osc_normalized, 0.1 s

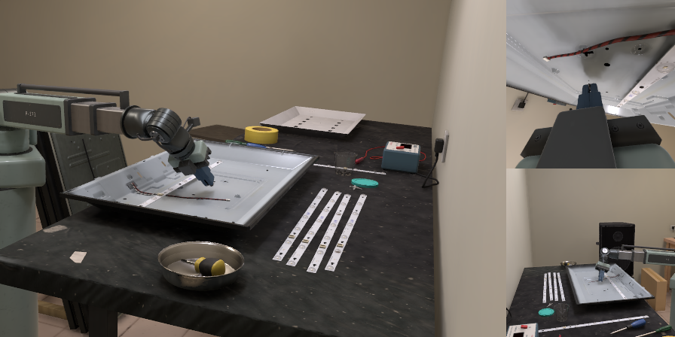R 491 -527 41, 67 22 -71, -61 71 -35, 3. Camera -118 -1798 433, 49 84 -24, 87 -49 7

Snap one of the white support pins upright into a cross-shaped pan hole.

[-0.015, -0.009, 0.006, -0.103, 0.020, 0.031, 1.00]
